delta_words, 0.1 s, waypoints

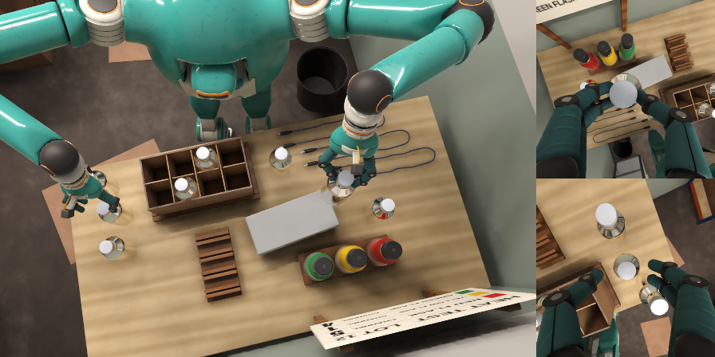R -427 1032 153, -4 96 -28, -99 0 14, 62, tips 0 -40 146, 12 39 147, -12 38 147. L 159 853 191, -3 91 -40, -99 2 12, 26, tips 0 20 145, 12 -24 147, -12 -21 146. Base. Camera 1238, 0 98 21, 100 0 0

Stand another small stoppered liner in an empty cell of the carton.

R right 0 open 1t500500500i500500500m500500500 L left 72 up 9 away 20 tipaway 1 cw 3 close 14t500488496i500511497m500508497 B500500500
